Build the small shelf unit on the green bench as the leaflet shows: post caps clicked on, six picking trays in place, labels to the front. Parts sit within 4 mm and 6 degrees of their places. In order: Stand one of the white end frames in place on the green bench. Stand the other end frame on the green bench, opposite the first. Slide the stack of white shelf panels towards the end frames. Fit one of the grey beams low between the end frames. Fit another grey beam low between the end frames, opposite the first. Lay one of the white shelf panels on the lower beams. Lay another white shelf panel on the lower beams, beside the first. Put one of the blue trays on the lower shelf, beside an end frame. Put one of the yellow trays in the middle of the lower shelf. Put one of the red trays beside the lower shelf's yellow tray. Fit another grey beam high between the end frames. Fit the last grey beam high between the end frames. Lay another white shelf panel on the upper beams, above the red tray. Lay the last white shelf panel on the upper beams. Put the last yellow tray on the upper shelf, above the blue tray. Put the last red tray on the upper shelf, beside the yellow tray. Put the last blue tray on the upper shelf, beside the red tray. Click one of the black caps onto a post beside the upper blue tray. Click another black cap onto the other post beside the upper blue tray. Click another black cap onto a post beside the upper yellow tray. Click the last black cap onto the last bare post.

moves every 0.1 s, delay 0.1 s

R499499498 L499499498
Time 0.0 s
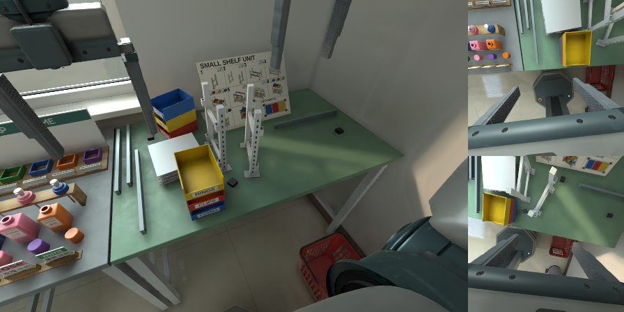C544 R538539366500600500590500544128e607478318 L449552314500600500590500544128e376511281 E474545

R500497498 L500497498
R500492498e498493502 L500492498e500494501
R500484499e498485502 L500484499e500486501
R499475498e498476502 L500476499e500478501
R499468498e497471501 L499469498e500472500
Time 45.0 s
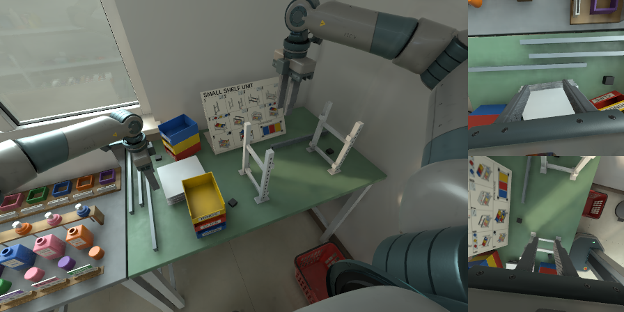C545 R542590397500600500544499410036e611534349 L423652372501600501454500589079e385566296 E474545

L500530499
L500534498500500500500
L499536498
L500533499
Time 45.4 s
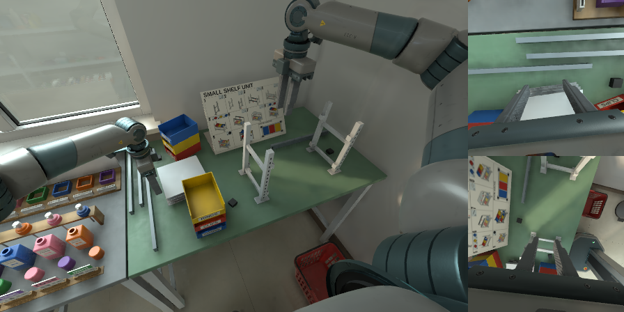C545 R542590397500600500544499410036e611533349 L423662372501600501454500589079e388572296 E474545

L502529500
L505518501
L507509503
L511502505
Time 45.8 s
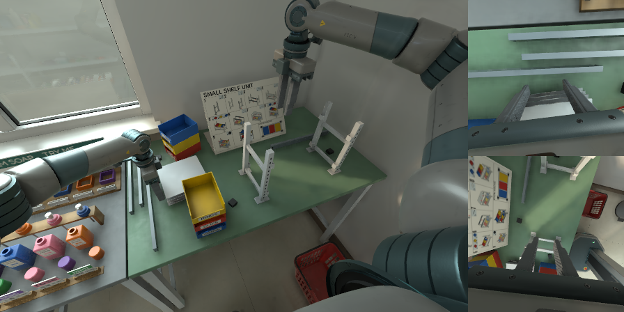C545 R542590397500600500544499410036e611533349 L424671372502600500454500589079e391577297 E474545

L516500507
L523500510
L526499512
L529499513
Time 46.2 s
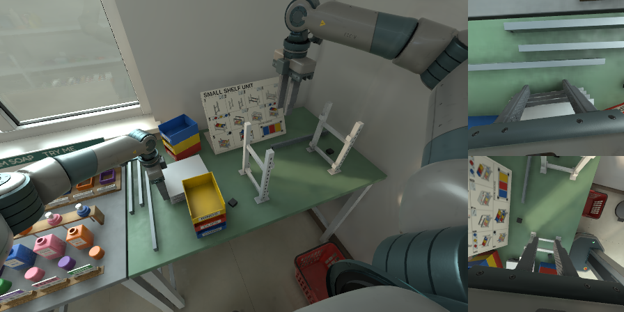C545 R542590397500600500544499410036e611534349 L429671375501600501454500589079e397578300 E474545

L529499513
L529499513
L529499514
L530499514
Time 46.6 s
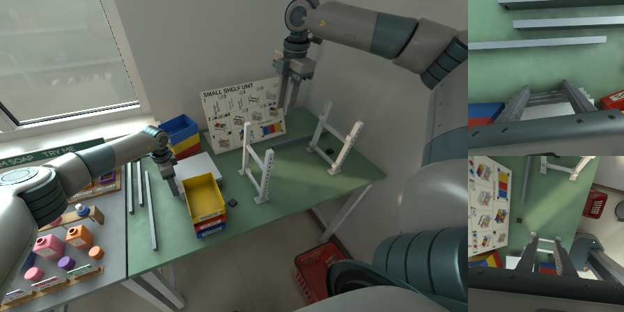C545 R542590397500600500544499410036e611533349 L438671380501600500454500589079e407579304 E474545

L530499514
L530498513
L527498512
L519497508
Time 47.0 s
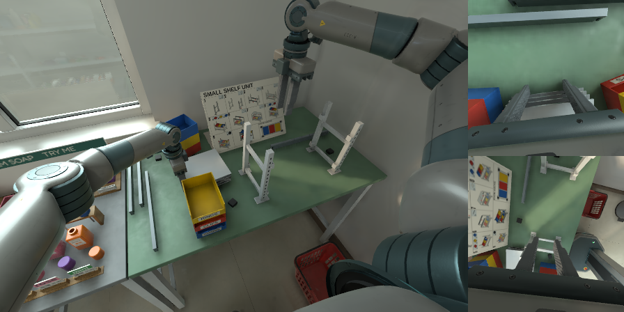C545 R542590397500600500544499410036e611533349 L448671385501600500454500589079e419579308 E474545

L508494503
L501486499
L497476498
L497466498
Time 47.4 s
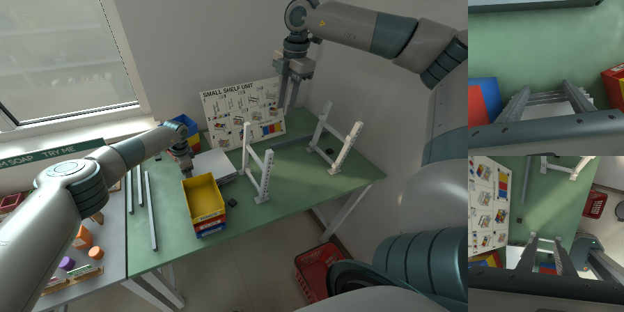C545 R542590397500600500544499410036e610533348 L451669386501600501454500589079e420577309 E474545

L498461498
L500461498
L500467498
L500477498
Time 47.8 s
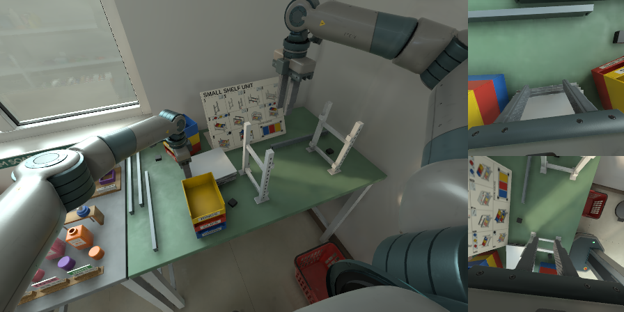C545 R542590397500600500544499410036e610533349 L450658387501600501454499589079e415571309 E474545

hold
hold
hold
hold
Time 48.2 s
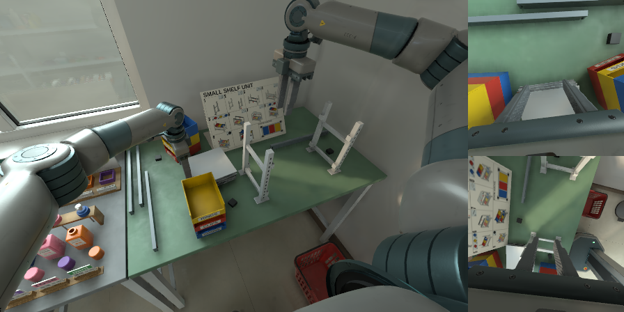C545 R542590397500600500543499410036e611533349 L451654386501600501454500589079e415569309 E474545

L497494499500502500500
L492491499500505501495
L483491500500511502500
L475494500500517503491
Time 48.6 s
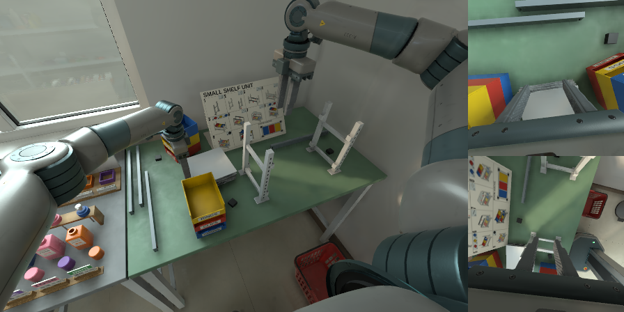C545 R542590397500600500544499410036e610533349 L449652387501600501459500591074e414568309 E474545

L469498500499521503500
L467499501499523504495
L466500501499524504500
L467500502499524504495
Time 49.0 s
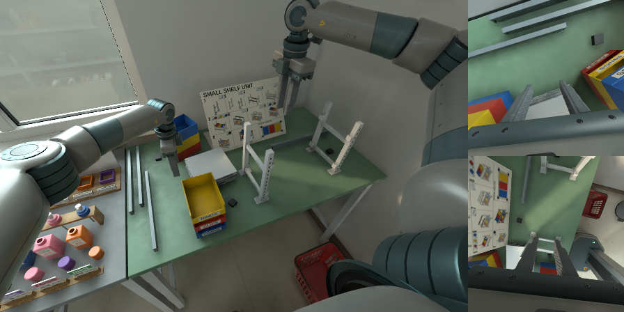C545 R542590397500600500544499410036e611533349 L439652387497600500482499598064e411567309 E474545

L466500502500524504500
L466500502500524504495
L466500502500524504500
L466500502501524504495
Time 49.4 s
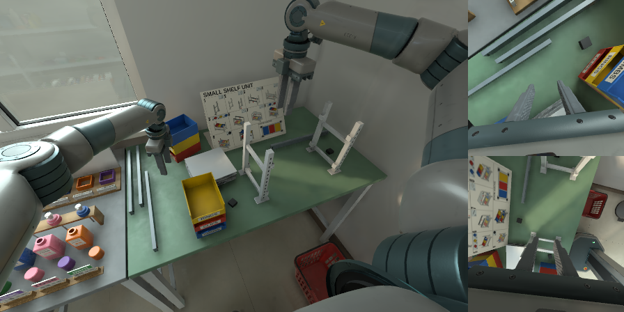C545 R542590397500600500544499410036e611533349 L428652389493600501509500600054e408567308 E474545

L466500502501524504500
L466501503502524504495
L466501503502524504500
L467501503502524504496
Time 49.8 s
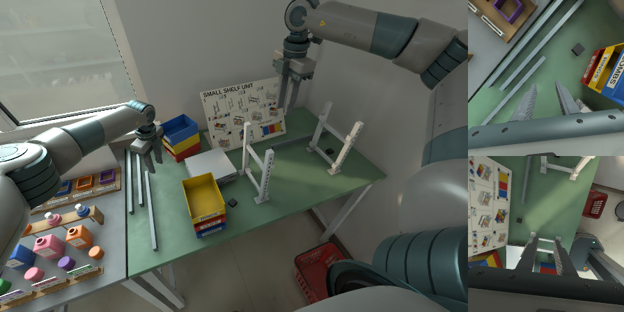C545 R542590397500600500544499410036e611533349 L418653390489599504532499595044e405566306 E474545

L467501503502524504500
L467501503502524504500
L467501503502524504500
L467501503503524503496
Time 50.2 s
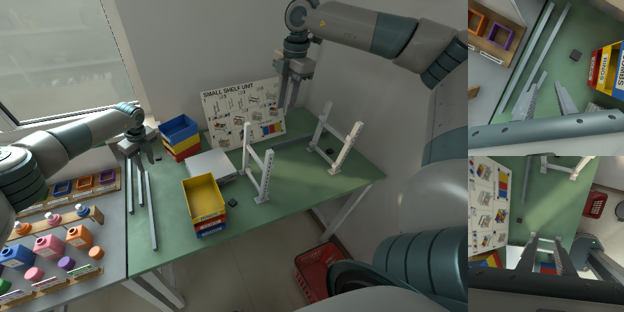C545 R542590397500600500544499410036e611533348 L406653392487599510559500580040e398566303 E474545

L468500503503524503500
L467500503503524502500
L468500503504524502500
L468501503504523502496
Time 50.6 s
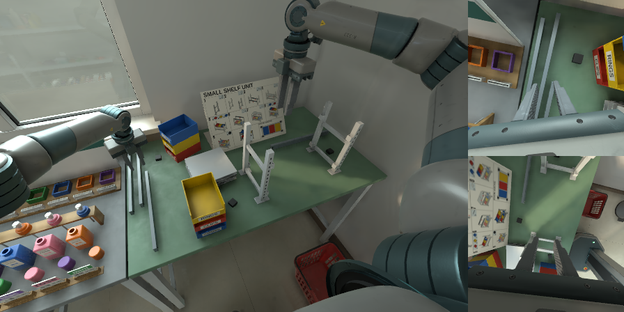C545 R542590397500600500544499410036e611533349 L396654393488598517579499561036e391567300 E474545

L469502503504523503500
L472503503503523503500
L478507502503517502500
L486511500502511501500
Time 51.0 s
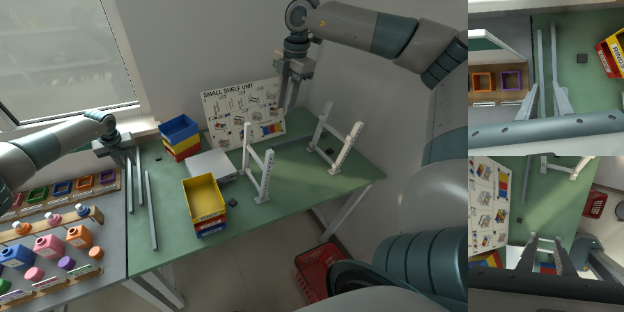C545 R542590397500600500544499410036e611533349 L387655395490597523592500540032e387568296 E474545

L492510499
hold
hold
hold
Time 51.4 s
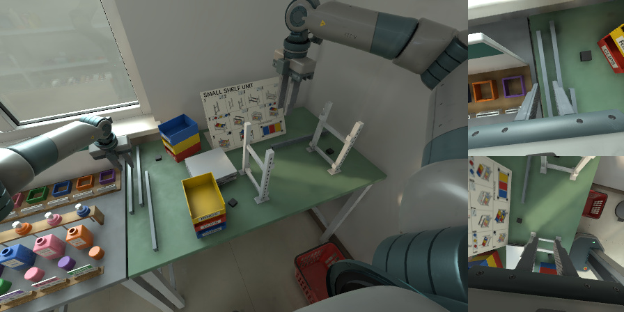C545 R542590397500600500544499410036e611534348 L385658395491597524593500536032e386570296 E474545

L500499498
hold
L500503498
L500510499
L500519499500499500500
L500528498
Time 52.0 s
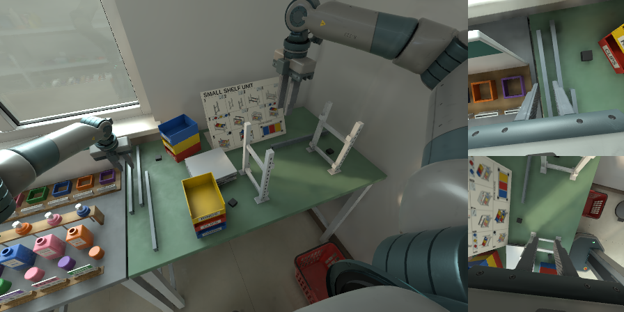C545 R542590397500600500544499410036e611534349 L385661395491597524593500536032e388572296 E474545

L500531498
L500528498
L499520498
hold
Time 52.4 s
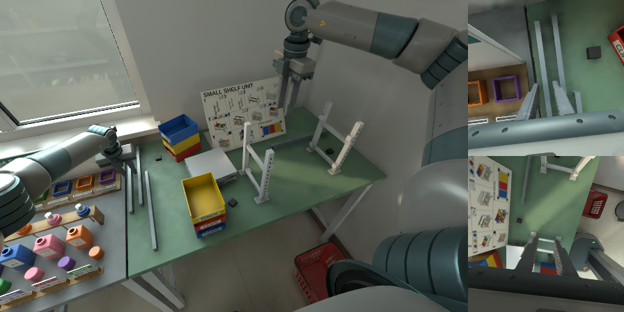C545 R542590397500600500544499410036e611534348 L385670395491597524593500537032e391577297 E474545

hold
hold
L500499498500500500468
hold
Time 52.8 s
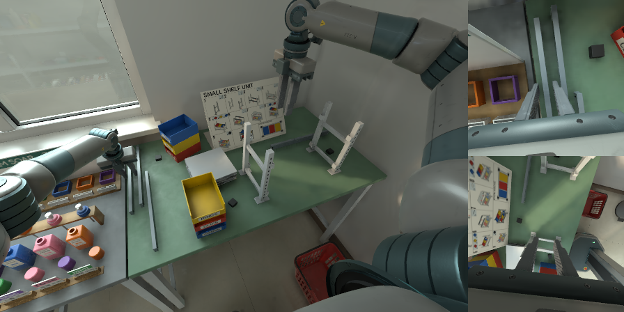C545 R542590397500600500544499410036e611533349 L385672395490597524593500537016e393579297 E474545

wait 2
L500496498
L500490498
L500480498
L500471497
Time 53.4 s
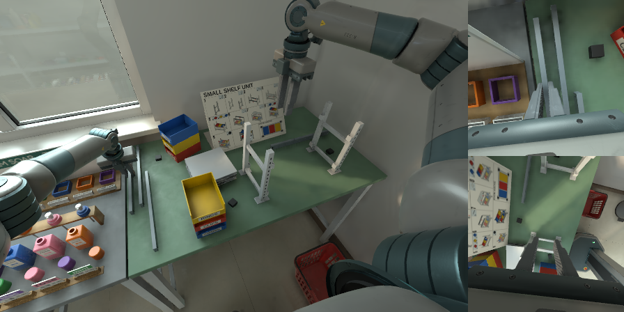C545 R542590397500600500544499410036e611533348 L385670395490597524593500537012e392577297 E474545

L500467497
L500469497
L500477498
hold
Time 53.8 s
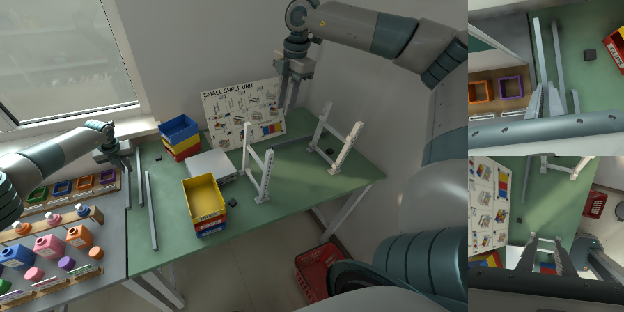C545 R542590397500600500544499410036e611533349 L385661395490597524593500537012e387571296 E474545

hold
L500497498
hold
hold
hold
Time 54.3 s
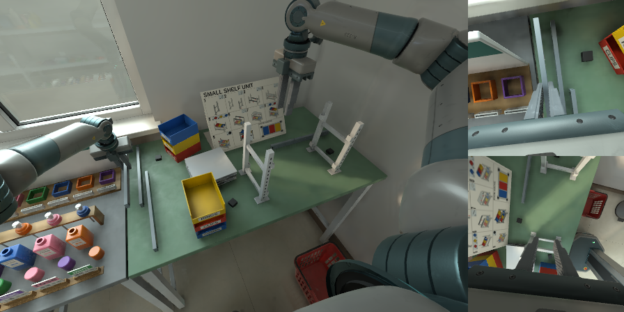C545 R542590397500600500544499410036e611534348 L385659395491597524593500537012e387571296 E474545

hold
L500489498
L500478498
L501459497
L501445494
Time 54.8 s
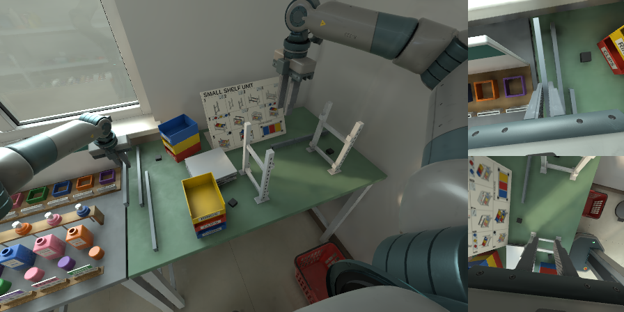C545 R542590397500600500544499410036e611533348 L385654395490597524593500537012e385567295 E474545

L505435488
L508431481e478457488
L511432474e475456484
L513433469e476458481
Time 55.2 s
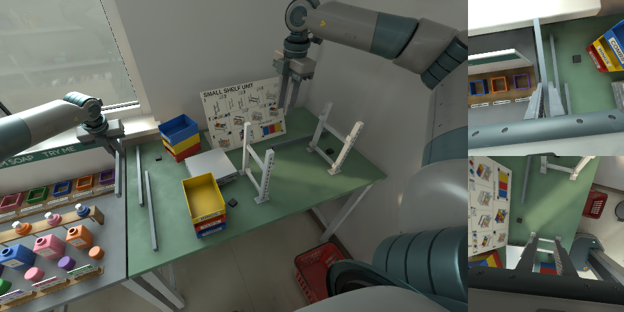C545 R542590397500600499544499410036e611534348 L387633391490596525593500537012e377554291 E474545

L515435466e478459479
L516436465
L516437464
L515440466
